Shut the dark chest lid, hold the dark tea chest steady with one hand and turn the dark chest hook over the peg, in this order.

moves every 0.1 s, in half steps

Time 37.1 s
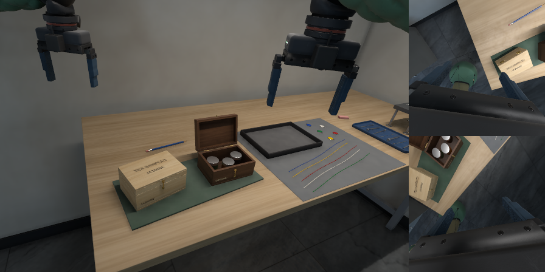C530 R552545360500600500599500485110e558504234 L418558405500600500599500486110e293521394

R497496498500500500460 L497498498
R496498505500504500460
R492500517500510500460
R486504534500516500460
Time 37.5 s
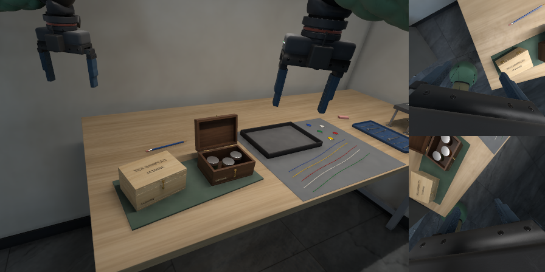C530 R551545364500600500598500480067e557502236 L418558405500600500599500485110e293522394

R482508555501522498462
R477512574501526498500
R472518590500528500500
R469522598502528501500
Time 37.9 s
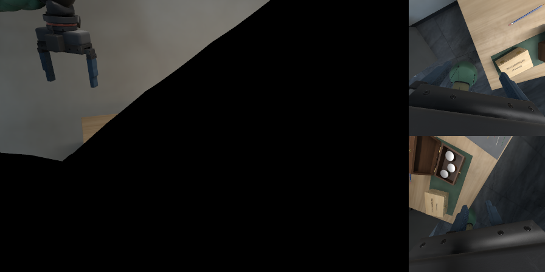C530 R546550381500600499592500461040e552488251 L418559406500600500599500485110e293522394

R470524599503528500500
R472526597503528500500
R470528596503528500500
R471532595503528500500
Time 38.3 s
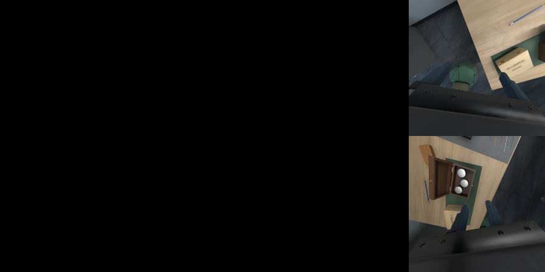C530 R540556403500600500582500443040e543479274 L418559406500600500599500485110e293521394

R471534592503528500500
R471540592502528501500
R472542590500528500500
R475546587501528498500
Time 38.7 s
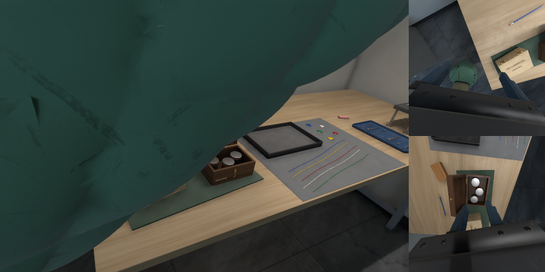C530 R535566424500600499568499427040e534478297 L418559406500600500599500485110e293521394

R475550587503528500500e469552610
R478552577503528500500e475560600
R482550565503528500500
R486536547503524500500
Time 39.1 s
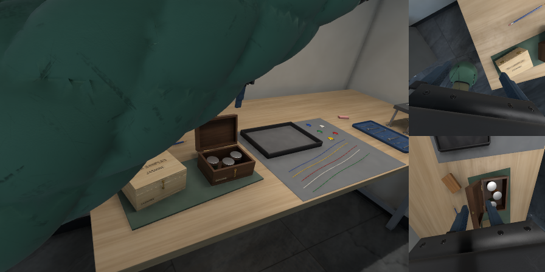C530 R530578440500600500551500414040e528486315 L418559406500600500599500485110e293521394

R489522527501518498500
R493508512501512498500
hold
R500496500
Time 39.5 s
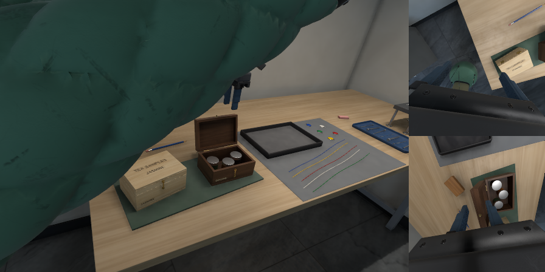C530 R529581443500600500545500411040e525487319 L418558405500600500599500485110e293521393

hold
R498496499
hold
L497496498
R497492495
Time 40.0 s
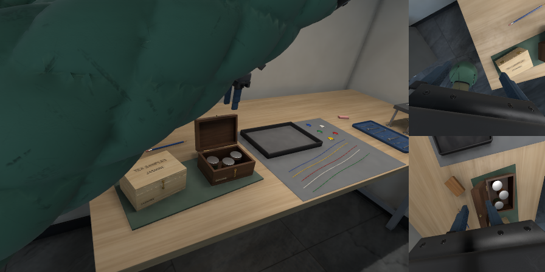C530 R530581443500600500545500411040e525488320 L418559405500600500599500485110e293521393

R497490495
R497492495
hold
hold
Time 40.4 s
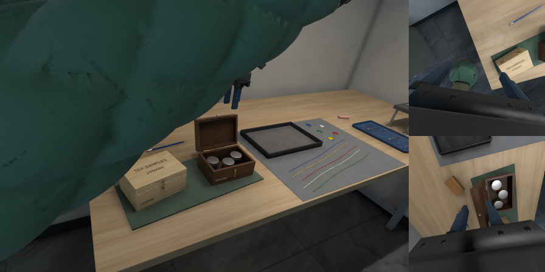C530 R529580443500600500545500411040e525487319 L418558405500600500599500485110e293521393

R499510502
R500526503
R500538503
R498540499
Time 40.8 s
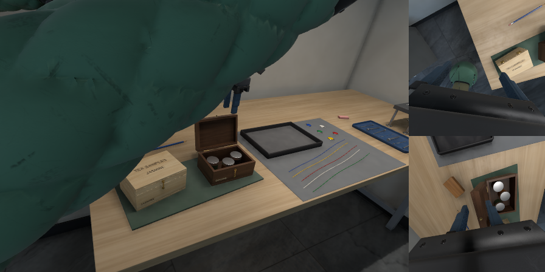C530 R530586443500600500545500411040e526490321 L418558405500600500599500485110e293521393

R497534498
R498528496502500501500
R501514488509500505500
R506502479517500508500 L500498497500500500485
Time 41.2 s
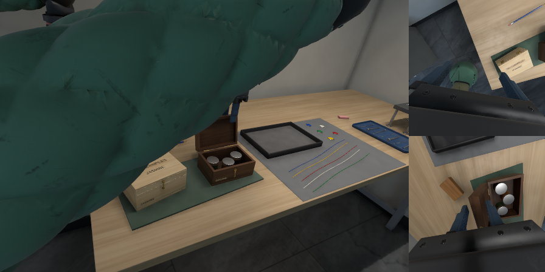C530 R530593443499600503545503411040e528493320 L418558406500600500599500485110e293521394

R511494470520500510500 L508500496501498498500
R513492467520500510500 L518504496501494496500
R517494462520500510500 L535512497501490493500
R519498459521500509500 L550518498501488493500
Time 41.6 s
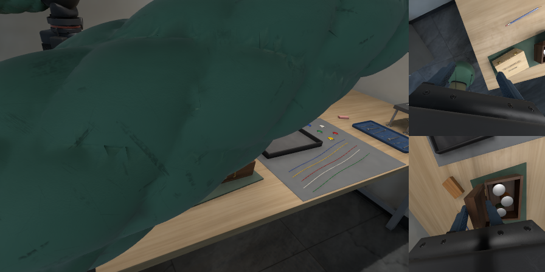C530 R533592436491598518544520413040e539494305 L422560405503600500599498490095e296522394

R519502456523500510500 L565524498502488491500
R519506456523500513500 L572528499502488491500
R517510455523500513500 L577530497502488491500
R516514457524500511500 L575530498502486491500
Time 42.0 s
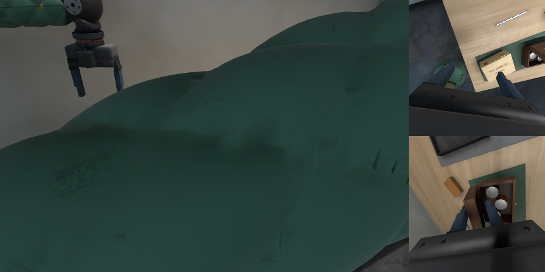C530 R538594427483592534542538418040e550502287 L438567405508600501600492499095e308526396

R514516463523500510500 L573532501503486490500
R512518466521500512500 L573532501503488490500
R509522472520500510500 L572532503502488491500
R511526473520500510500 L573534501502488491500
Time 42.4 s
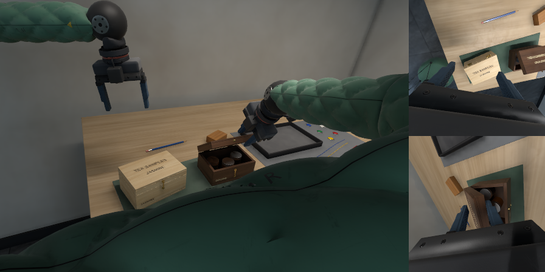C530 R541600420476584549538554425040e559514272 L455574406514599504599486509095e321531396

R507524478518500509500 L572534503502488491500e568524495
R506524479518500509500 L572534503502488491500
R504520482517500508500 L570534504503486490500
R502522484515500507500 L572538503503486490500
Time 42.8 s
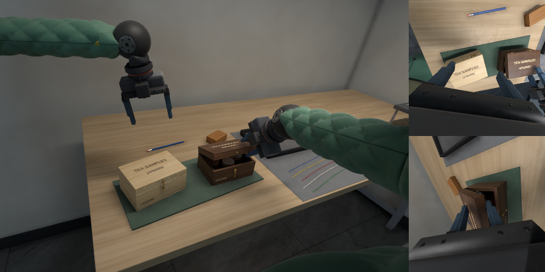C530 R544606416470575559533566433040e563525262 L472583407520598506596479518095e334535395

R501514488513500506500 L569534506502488491500
R503512487511500506500 L571536507502488491500
R503506487509500505500 L572538506503488490500
R501502488508500503500 L569536506503488490500
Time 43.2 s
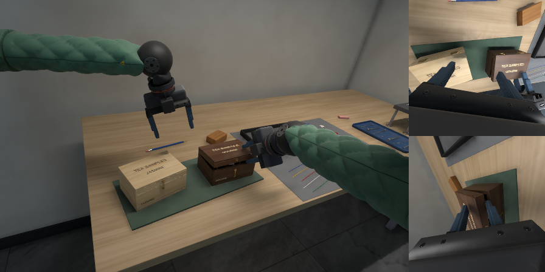C530 R545610414467568565531573439040e564532257 L488592409525596509593473527095e347541392

R500500490506500502500 L568536508502486491500
R498498493504500501500e499500514 L567538509502486491500
R497498495503500502500e498492516 L569540509502488491500
R498496493e498492516 L565538511505488491500
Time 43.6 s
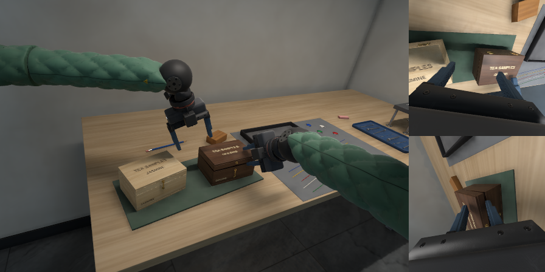C530 R545611413466565568529576442040e565533255 L503601411529595513588468535095e361547388

R501496486502500501500 L558534507505488491500
R503494480 L548528507502488491500
R508494471 L540526511502492494500
R512496466500500500460 L533528513
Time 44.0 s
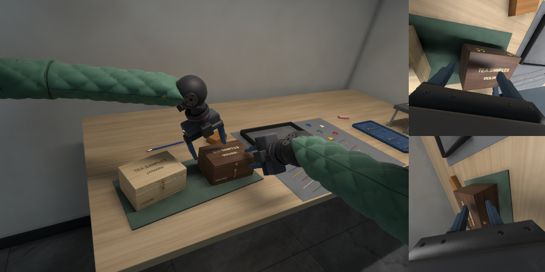C530 R547611409466564568529576442040e565535250 L515609413533593517583463542095e371552383

R509500469 L523524510
R501506476 L515520507
R492518478 L508514503
R483532476 L502510501500500500495
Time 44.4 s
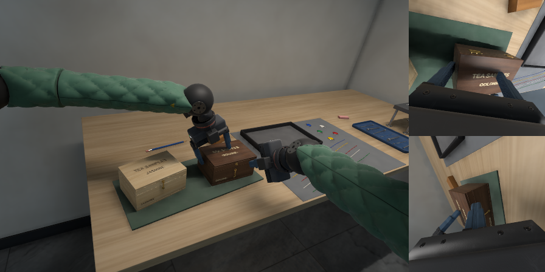C530 R548614405465564568529577442000e566540245 L519614415533593517583463542095e376555380

R476540479 L500508500
R474540485 L500508500
R480530490 L500510500
R486518492
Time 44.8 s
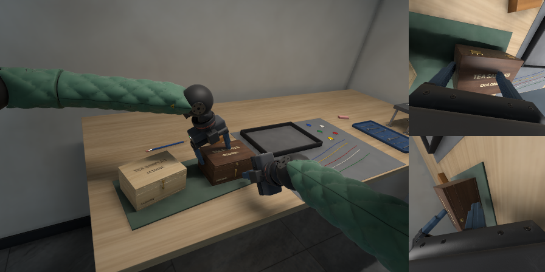C530 R544622402466564568529577442000e566541245 L519614416534592517583462542092e376555380

R492506494
R495498496
hold
hold
R498498506501500498500
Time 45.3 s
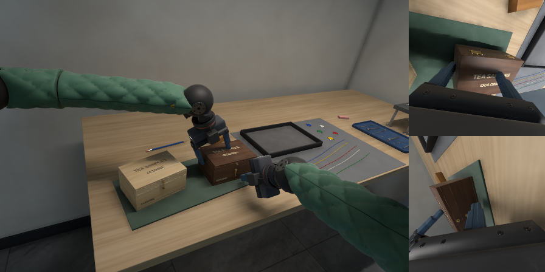C530 R543624401465564568529577442000e566541246 L520614416534593517583462542092e377556380

R496502515
R493504515 L500510500
R490502510
R490498503
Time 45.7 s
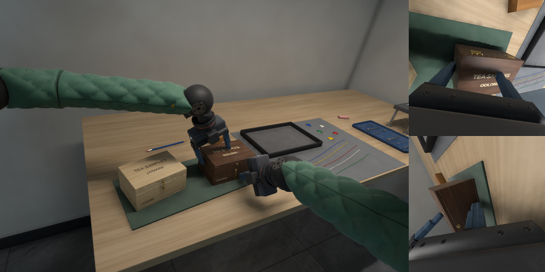C530 R542626405466564569529577443000e565538251 L520614416534593517583462542092e377555380

R488494496
R486494492
R485494490
R483494489
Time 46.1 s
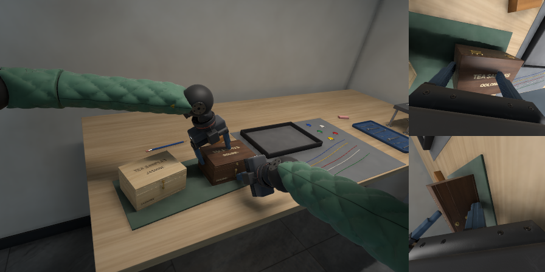C530 R540626404466564569529577443000e565538251 L520614416534593517583462542092e377555380

R480494490
R480492490
R479490488500498500500
R479486488
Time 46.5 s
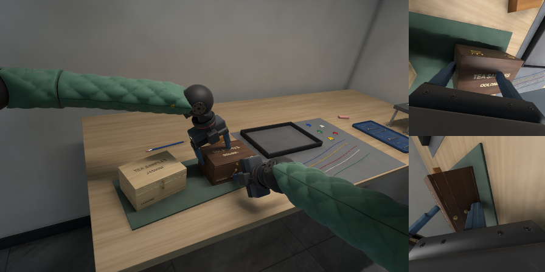C530 R536625402466564569529577443000e565538249 L520614416534593517583462542092e377555380

R479484488
R479480488
R480478487
R485476490
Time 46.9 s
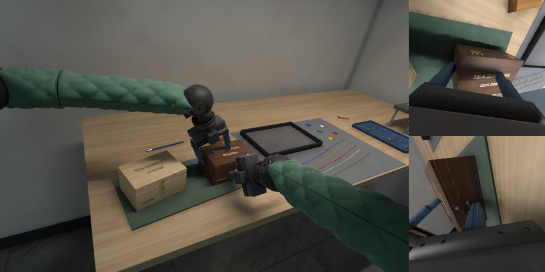C530 R533622401466564569529577443000e566538246 L520614416534593517583462542092e377555380

R488476493
R491474493
R494472495
R498476496
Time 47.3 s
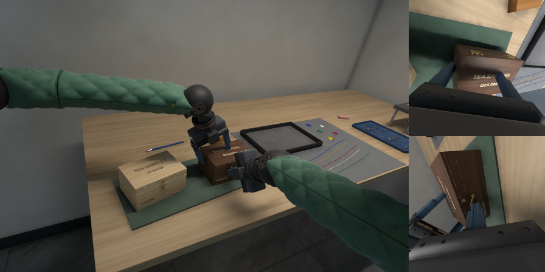C530 R531618400466564568529577443000e566538244 L520614416534593517583462542092e377555380

R500478497
R501480498
R504484501
R506490502
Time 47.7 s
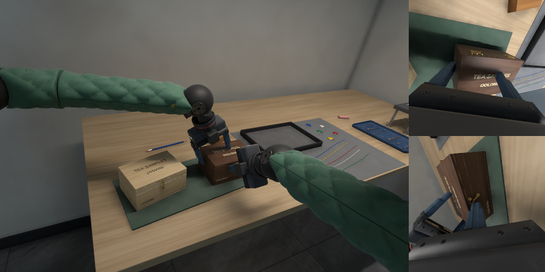C530 R532615400465564568529577443000e566539243 L520614416534593517583462542092e377556380

R506492502
R504494501
R503494500
hold
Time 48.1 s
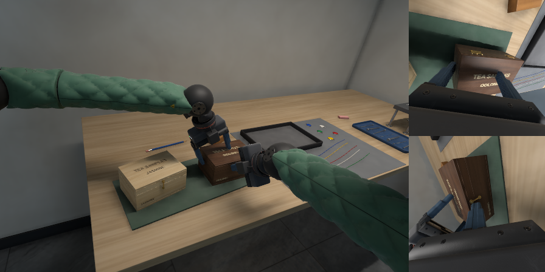C530 R534614401465564568529577443000e566538244 L520614416534592517583462542092e377556380

hold
hold
R496496492
R494496485 L498508499
R501488470 L497502498
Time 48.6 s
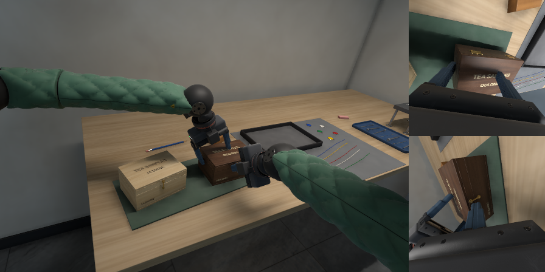C530 R534614400465564568529577443000e566540242 L520614416534592517583462542092e377555380

R509478456500500500540 L494492495500500500506
R518468445500500500540 L483474489
R521458440500500500540e490596436 L471456485499500502512
R518456445500500500540e487576449 L465438483
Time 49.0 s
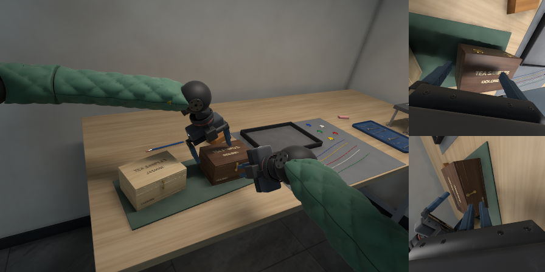C530 R538609390466564569529577443023e564562226 L517610414534593517583462542110e373553382

R513460454500500500540e489546466 L465432483
R509468469500498500528e494524482 L473442486
R506482479 L481458492
R503492490 L489478494
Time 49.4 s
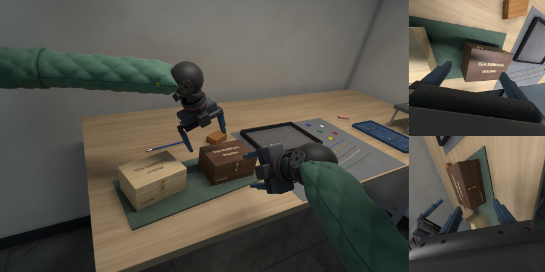C530 R541603383465564569529577443070e561572219 L511598412534593517583462542110e366546385

L495492496500500500500
R497496498
L497496498
hold
hold
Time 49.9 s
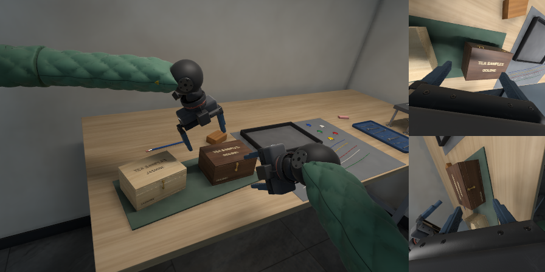C530 R541602383465564568529577443070e561572218 L511597411534593517583462542110e366546386

L497494498
R494496501 L495492496
hold
L496496499
